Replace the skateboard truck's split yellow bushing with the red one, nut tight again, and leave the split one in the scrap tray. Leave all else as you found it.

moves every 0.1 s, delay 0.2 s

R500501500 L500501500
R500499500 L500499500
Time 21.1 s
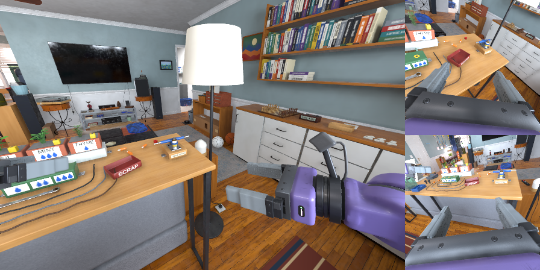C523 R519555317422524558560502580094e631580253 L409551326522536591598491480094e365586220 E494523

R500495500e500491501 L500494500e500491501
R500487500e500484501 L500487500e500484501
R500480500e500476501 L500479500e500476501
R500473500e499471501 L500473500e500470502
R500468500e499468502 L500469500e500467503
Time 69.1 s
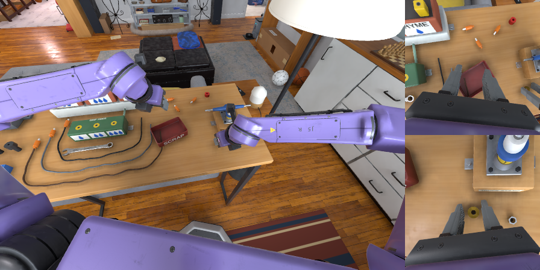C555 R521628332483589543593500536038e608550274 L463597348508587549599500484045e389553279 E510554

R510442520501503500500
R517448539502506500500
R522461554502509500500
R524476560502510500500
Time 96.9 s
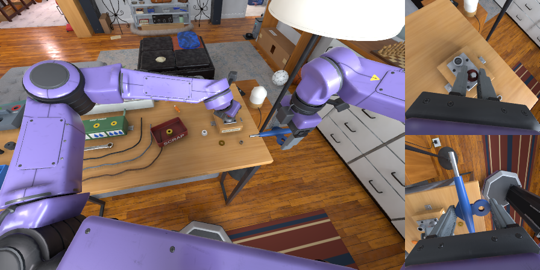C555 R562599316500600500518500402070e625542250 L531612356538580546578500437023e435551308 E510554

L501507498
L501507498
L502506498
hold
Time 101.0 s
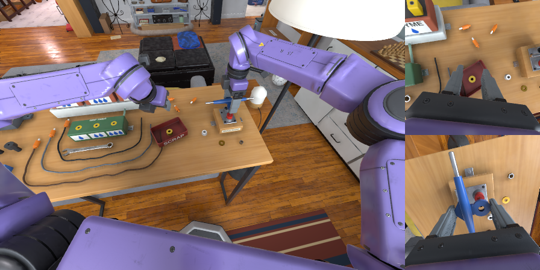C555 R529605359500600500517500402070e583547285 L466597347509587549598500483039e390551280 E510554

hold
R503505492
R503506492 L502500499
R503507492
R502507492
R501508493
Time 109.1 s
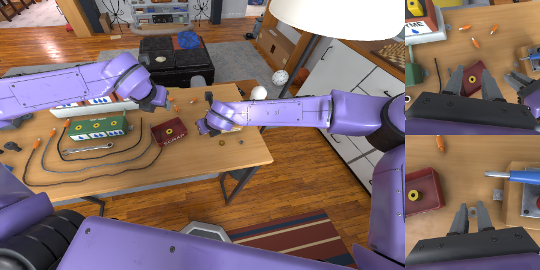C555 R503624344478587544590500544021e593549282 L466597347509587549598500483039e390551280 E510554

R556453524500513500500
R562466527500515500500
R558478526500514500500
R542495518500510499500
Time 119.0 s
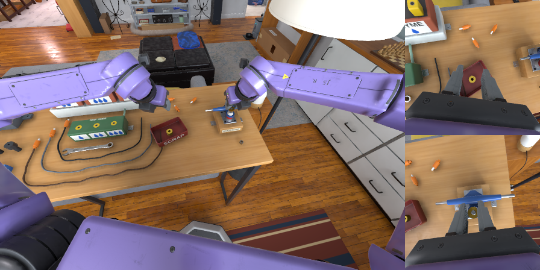C555 R529605357489588545597500524024e605543274 L466597347509586549598500483039e390551280 E510554

R503508498
R503507498
hold
hold
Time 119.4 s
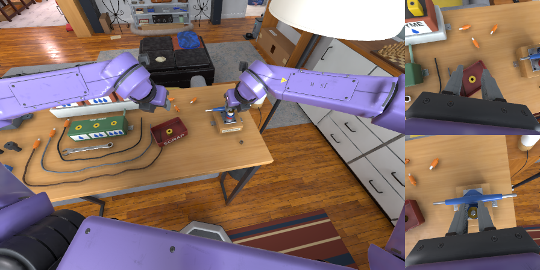C555 R529607357489588546597500524024e605544274 L466597347509586549598500483039e390551280 E510554

R502502498
hold
hold
R503502498500500500514
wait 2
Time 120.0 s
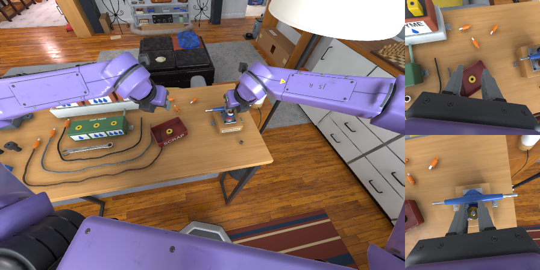C555 R529608357489588546597500524024e605545274 L466597347509586549598500483039e390551280 E510554

hold
R502495499
R502484499
R507480489495498498500
R515486472487495494497
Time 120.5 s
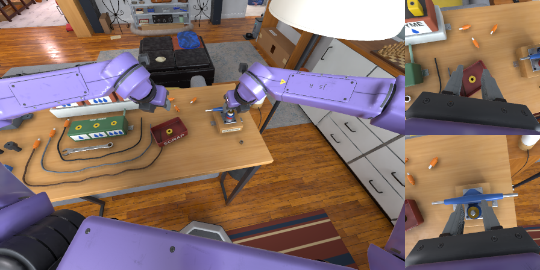C555 R529608357489588545597500524038e605545274 L466597347509586549598500483039e390551280 E510554

R525502453477491491500
R531520439469487488500
R532535438468487489500
R527547447474489492500
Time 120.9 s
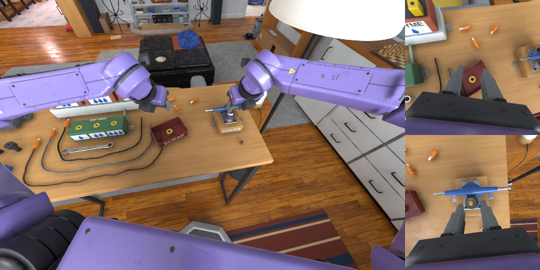C555 R533603350492594534596498529035e606542272 L466597347509586549598500483039e390551280 E510554

R519549463482493495500
R512545479491496497497
R507533491
R504519496
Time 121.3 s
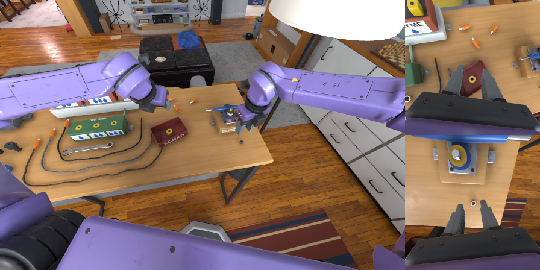C555 R541616333499600504591500541035e609544271 L466597347509586549598500483039e390551280 E510554

hold
hold
hold
hold
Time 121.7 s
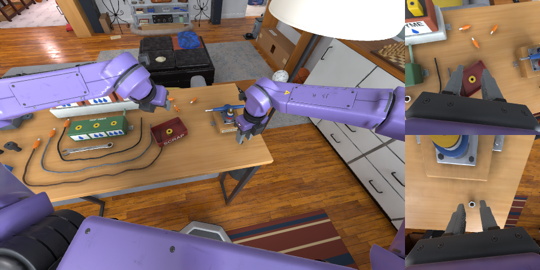C555 R542624331500600501590500543032e609547273 L466597347509586549598500483039e390551280 E510554

hold
R503507499
R502512498
R502516498
R502516498500499500500
R502512498
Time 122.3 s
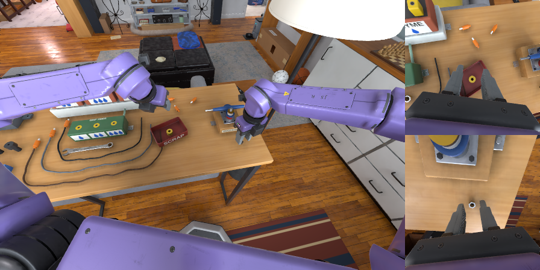C555 R542626331500600500590500543032e609547273 L466597348509586549598500483039e390551280 E510554

hold
hold
R503501499500500500468
hold
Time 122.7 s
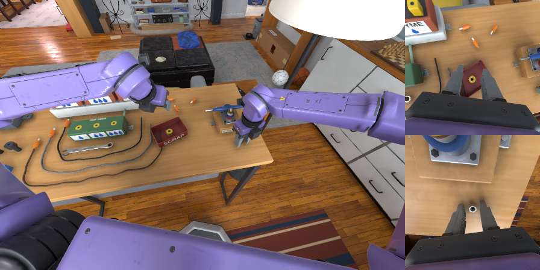C555 R541630330500600500590500543032e608549274 L466597347509586549598500483039e390551280 E510554

hold
hold
R503498498
R503485498
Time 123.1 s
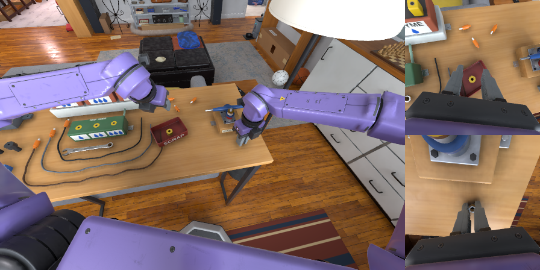C555 R541630331500600500590500544013e608549274 L466597347509586549598500483039e390551280 E510554

R502467500
R499449507
R494439516
R486442532
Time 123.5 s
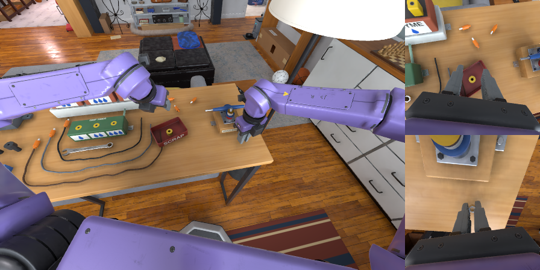C555 R541623331500600500590500544013e608547273 L466597347509587549598500483039e390551280 E510554

R480452546
R477467551499500499500
R478479547
R485496532
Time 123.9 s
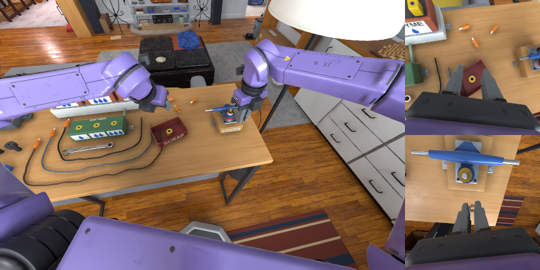C555 R536604343500600500590500543013e600540275 L466597348509586550598500483039e390551280 E510554

R493510517
R500515505
hold
hold
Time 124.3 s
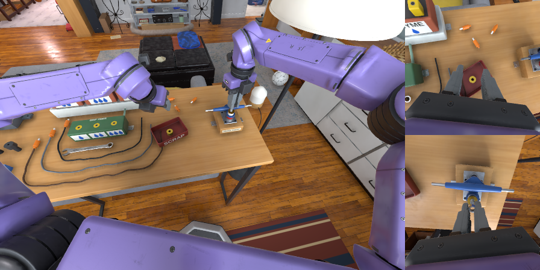C555 R530602354501600499590500544013e587542281 L466597347509586549598500483039e391551280 E510554

hold
hold
hold
hold
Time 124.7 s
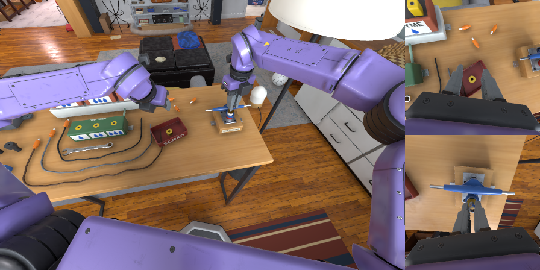C555 R530604355500600500590500544013e586543282 L466597347509586549598500483039e390551280 E510554

hold
R503503495
hold
hold
hold
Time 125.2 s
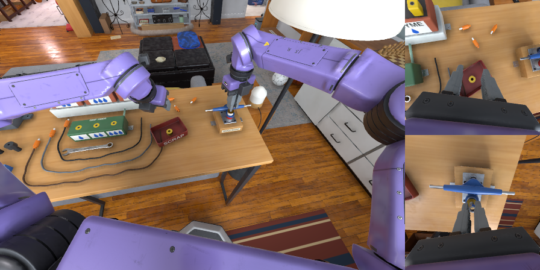C555 R530604355500600500590500543013e586543282 L466597347509586549598500483039e390551280 E510554

hold
R503502497
R502503497
R502504497
R503505497
R503506497
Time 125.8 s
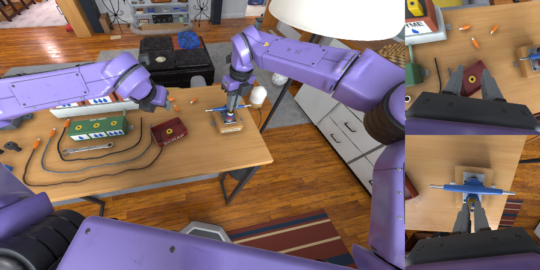C555 R530604354500600500590500543013e586543282 L466597347509586549598500483039e390551280 E510554

R503506497
R503507497
R503506497
R503507497
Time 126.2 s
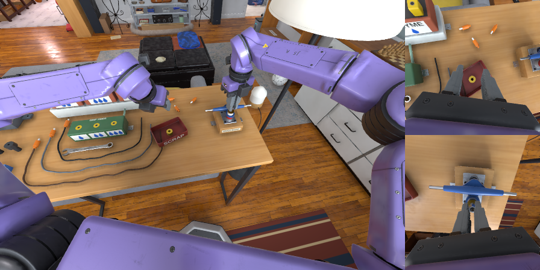C555 R530605355500600500590500543013e586543283 L466597347509586549598500483039e390551280 E510554

R504507497
hold
R504505497
hold
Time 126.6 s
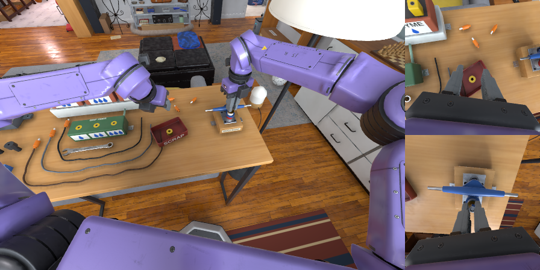C555 R530607355500600500590500543013e586544283 L466597347509586549598500483039e390551280 E510554

hold
R503502497500523500500
R503502497500546500500
R503502497500563500500
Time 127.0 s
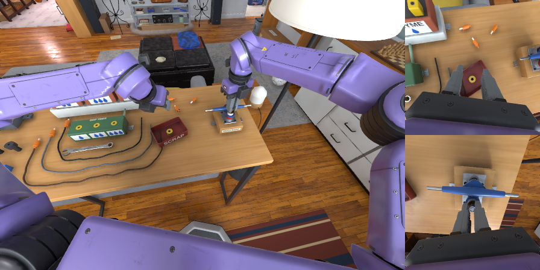C555 R530607355500600499590500543013e586544283 L466597348509586549598500483039e390551280 E510554

R503502497500569500500e468505510
R503502497500570499500
R503502497500571499500
R503502497500570499500
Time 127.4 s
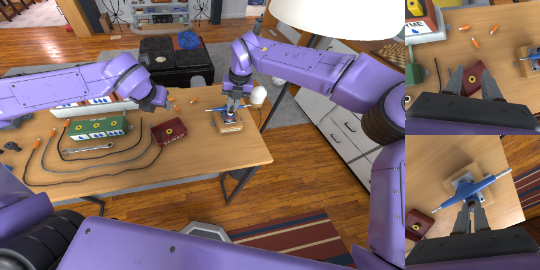C555 R530607355500600500597500475013e586544283 L466597347509586549598500483039e390551280 E510554

R503502497500570499500
R503502497500570499500
R503502497500571499500
R503502497500571499500
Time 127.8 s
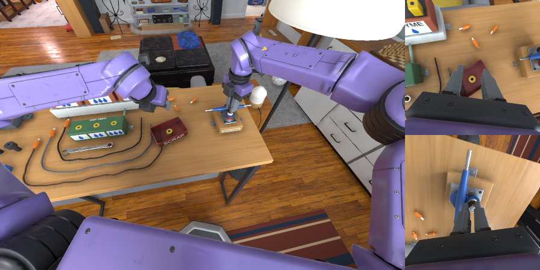C555 R530607355500600500548500412013e586543283 L466596348509586549598500483039e390551280 E510554

R503502497500570500500
R503502498500570500500
R503502498500567500500
R503502498500548500500
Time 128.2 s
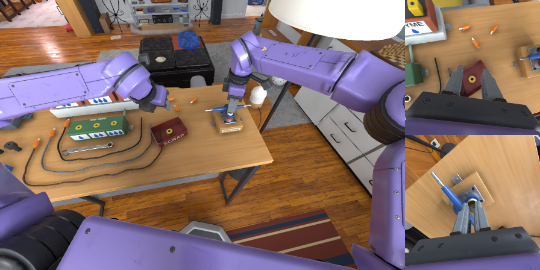C555 R530607355500600500469500405013e586543282 L466596348509586549598500483039e390551280 E510554

R503502498500526500500
hold
hold
hold
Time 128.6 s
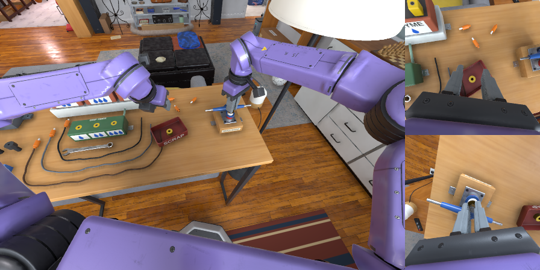C555 R530607355500600500426500433013e586543282 L466596348509586549598500483039e390551280 E510554

hold
R503502498500500500515
hold
hold
hold
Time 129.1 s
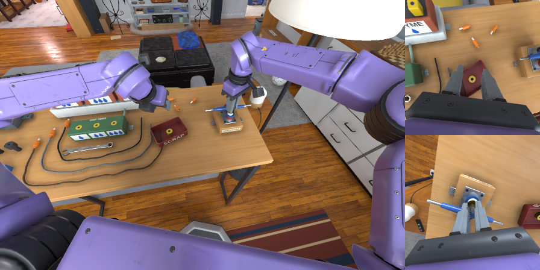C555 R530607355500600500425500434028e586543282 L466597348509586549598500483039e390551280 E510554

R504501497500488500500
R504501496500467500500
R504502497500447499500
R504502497500436499500
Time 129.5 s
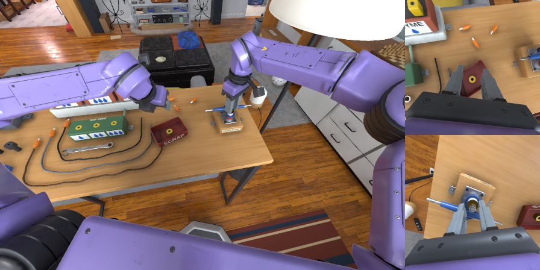C555 R530607355500600500430500429028e586543282 L466597347509586549598500483039e390551280 E510554

R503502497500432500500
R503502497500431500500
R503502497500431500500
R504502497500431500500
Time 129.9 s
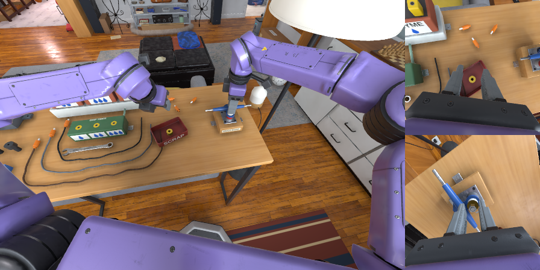C555 R530607355500600500494500400028e586543282 L466597347509586549598500483039e390551280 E510554

R504502497500431500500
R504502497500431500500
R503502497500431500500
R503502497500430500500e469507510
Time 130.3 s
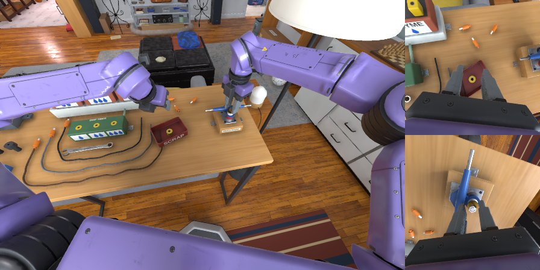C555 R530607355500600500568500427028e586544283 L466597347509586549598500483039e390551280 E510554

R503502497501430500500
R504501497501430500500
R504501497500431500500
R504501498500431500500
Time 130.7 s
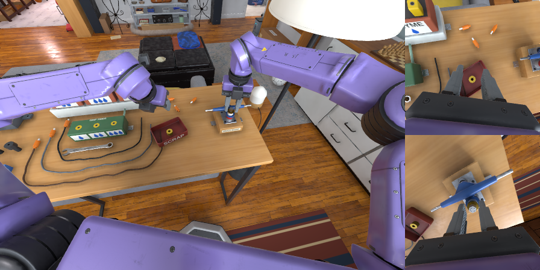C555 R530607354500600500600500499028e586544283 L466597347509586549598500483039e390551280 E510554

R503502498500431500500
R503502497500431500500
R503502497500431500500
R504502497500431500500
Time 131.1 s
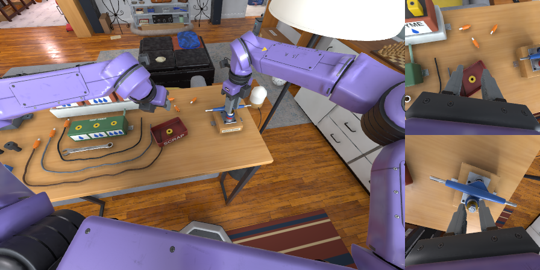C555 R530607355500600500570500571028e586544283 L466597347509586549598500483039e390551280 E510554

R503502497500431500500
R503502496500430500500
R503502496500430500500
R503503496500430500500
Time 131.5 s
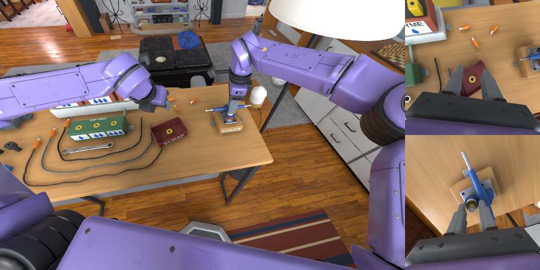C555 R530607355500600500498500600028e587545283 L466597347509586549598500483039e390551280 E510554

R503503497500431500500
R503502497500431500500
R503502497500443500500
R503502496500464499500
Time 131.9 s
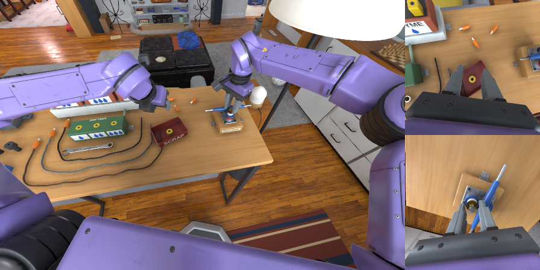C555 R530607355500600500426500568028e587545283 L466597347509586549598500483039e390551280 E510554

R503502495
hold
R503502496500499500500
hold
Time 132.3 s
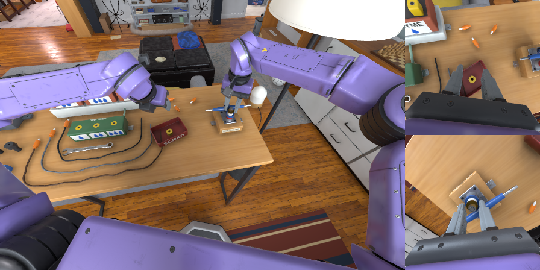C555 R530607354500600500405500532028e587545283 L466597347509586549598500483039e390551280 E510554

R503502497500500500472
hold
hold
R503502497
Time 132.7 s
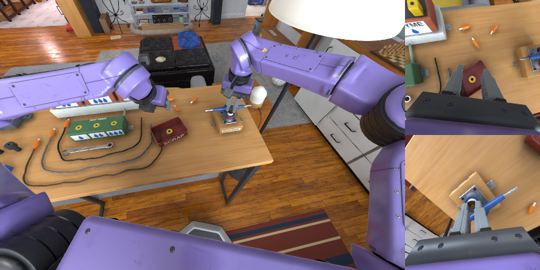C555 R530607354500600500405500532013e587545283 L466597347509586549598500483039e390551280 E510554

R503502497500512500500
R503502497500534500500
R503502497500554500500
R503502497500565500500e468505510
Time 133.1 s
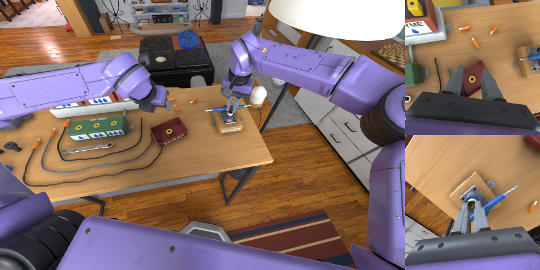C555 R530607354500600500407500538013e587545283 L466597347509586549598500483039e390551280 E510554

R503502497500568500500
R503502497500569500500
R503502497500569500500
R503502497500569500500
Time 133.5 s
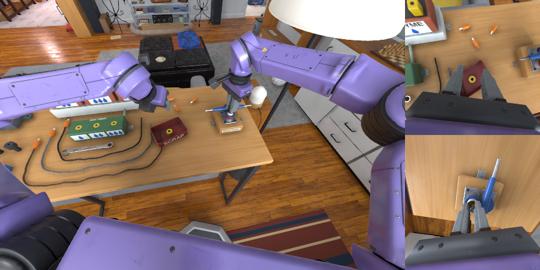C555 R530607354500600500456500590013e587544283 L466597347509586549598500483039e390551280 E510554

R503502497500569500500
R504502497500570500500
R504502496500570500500
R503502496499570500500
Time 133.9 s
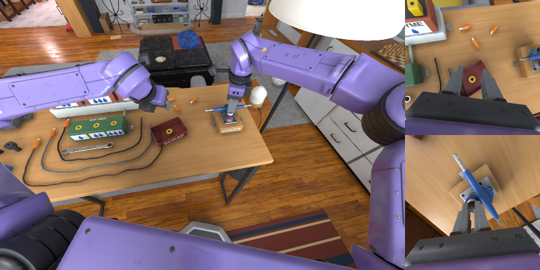C555 R530607354500600500533500594013e587544283 L466597347509586549598500483039e390551280 E510554

R503502496499569500500
R503502496499569500500
R503502496500570500500
R503502496499570499500e467506510
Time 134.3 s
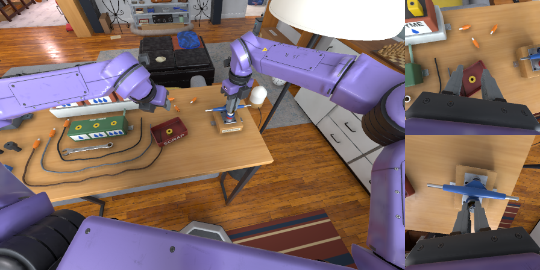C555 R530607354500600500591500541013e587544283 L466597347509587549598500483039e390551280 E510554

R503502496499570499500e466505510
R503502496499569500500
R503502496500569500500
R503502496500569499500
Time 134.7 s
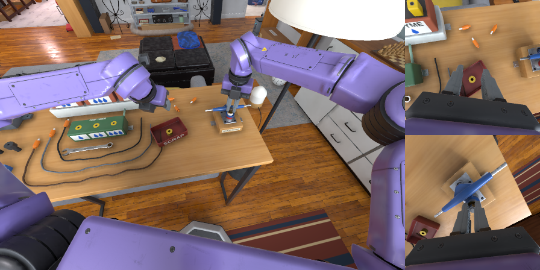C555 R530607355500600500593500462013e586544283 L466597347509586549598500483039e390551280 E510554

R503502496500570500500
R503502496500570500500
R503502496500569500500
R502502496499569500500
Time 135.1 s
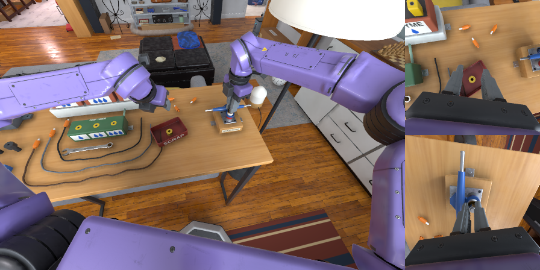C555 R530607354500600500537500407013e586543282 L466597347509587549598500483039e390551280 E510554

R502502496499569500500
R502502497499570500500
R502502497500558500500
R503502497500536500500
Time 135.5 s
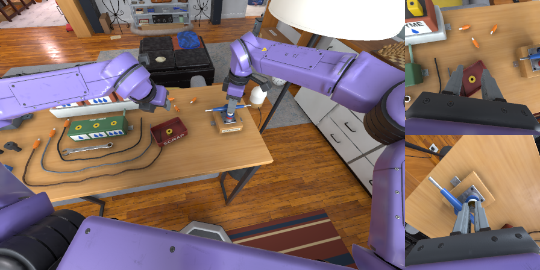C555 R530607354500600500459500409013e586543282 L466597347509586549598500483039e390551280 E510554

R503502497500516500500
hold
hold
hold
